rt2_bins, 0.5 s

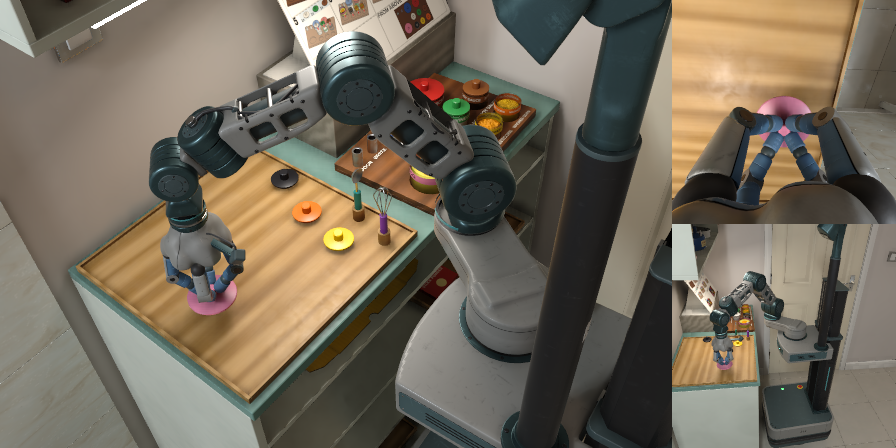R 508 210 897, 0 1 -100, 71 70 1, 11, tips 0 -16 156, 16 0 156, 0 14 156, -14 0 156. Base. Camera -188 668 1838, 46 -53 -72, -80 -60 -7

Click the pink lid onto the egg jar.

0 115 48 172 128 128 128 255 128 128 128 128 128 128 128 128 128 128 128 128 128 128 128
